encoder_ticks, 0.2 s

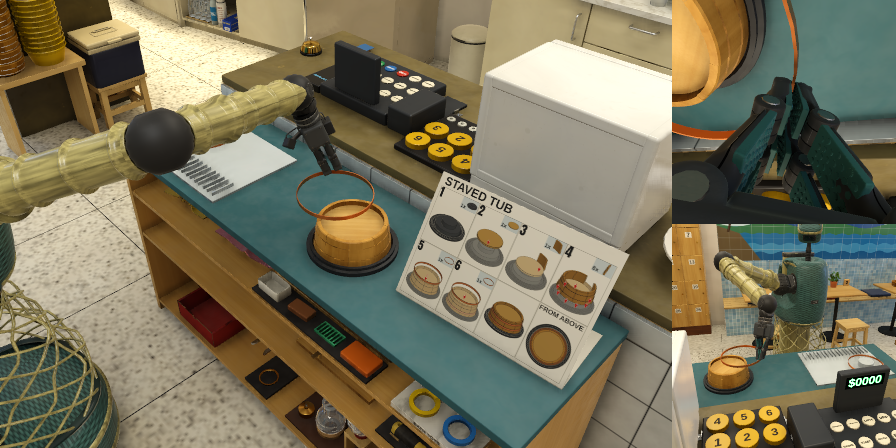R joints 139 56 29 91 95 64 -118, 812 -586 147, 28 -23 -93, 60 80 -2, 2. Torso joints 505. Camera -227 -1496 1052, 59 51 -62, 65 -76 0
3627,2687,2383,3089,3134,2773,706,2,505

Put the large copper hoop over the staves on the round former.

3635,2711,2371,3067,3128,2779,666,0,505
